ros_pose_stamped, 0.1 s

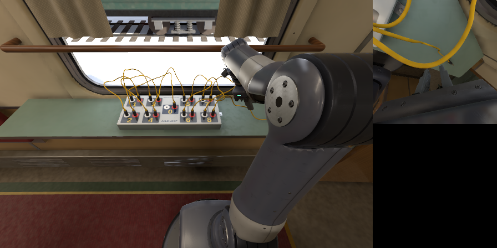R 464 -105 120, -2 -50 -86, 82 -51 27, 26. Base. Head 0 50. Camera 18 153 521, 65 0 -76, 0 -100 0
pose: {position: {x: 0.4645, y: -0.1050, z: 0.1199}, orientation: {x: 0.858, y: 0.442, z: -0.131, w: 0.227}}
gripper: {position: 0.0257}
base: {forward: 0.0000, left: 0.0000, turn_left: 0.000}
head: {pan: 0.000, tilt: 0.865}

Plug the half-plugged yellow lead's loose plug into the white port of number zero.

pose: {position: {x: 0.4688, y: -0.1256, z: 0.1089}, orientation: {x: 0.816, y: 0.487, z: -0.182, w: 0.253}}
base: {forward: 0.0000, left: 0.0002, turn_left: 0.000}
